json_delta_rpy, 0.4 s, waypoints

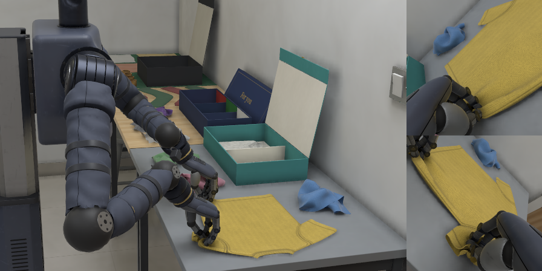R 334 -181 816, 1 0 -100, 98 21 1, 0, tips 15 53 119, 22 59 126, 2 56 125, -12 50 122, -28 52 109. L 401 45 816, 0 -1 -100, -99 17 0, 0, tips 18 -48 121, 22 -60 126, 4 -49 122, -12 -50 122, -27 -52 109. Base. Camera -38 -1567 1556, 25 92 -31, 97 -25 2

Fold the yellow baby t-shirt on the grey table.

{"right": {"position": {"x": 6.1, "y": -0.7, "z": 21.0}, "rotation": {"roll": -0.3, "pitch": 0.8, "yaw": -0.9}, "thumb": {"thumb_x": 6.1, "thumb_y": 24.4, "thumb_z": -16.4}, "index": {"index_x": -3.2, "index_y": -26.4, "index_z": -12.1}, "middle": {"middle_x": 2.1, "middle_y": -12.0, "middle_z": -6.1}, "ring": {"ring_x": 0.0, "ring_y": 0.8, "ring_z": 0.0}, "little": {"little_x": 0.2, "little_y": 0.9, "little_z": 0.0}}, "left": {"position": {"x": 2.6, "y": 1.0, "z": 6.4}, "rotation": {"roll": 0.7, "pitch": 0.1, "yaw": 0.2}, "thumb": {"thumb_x": 3.4, "thumb_y": -30.5, "thumb_z": -20.2}, "index": {"index_x": -2.5, "index_y": 27.5, "index_z": -12.5}, "middle": {"middle_x": 1.1, "middle_y": 4.7, "middle_z": -2.5}, "ring": {"ring_x": 0.0, "ring_y": -0.4, "ring_z": 0.0}, "little": {"little_x": 0.4, "little_y": -0.5, "little_z": 0.0}}}
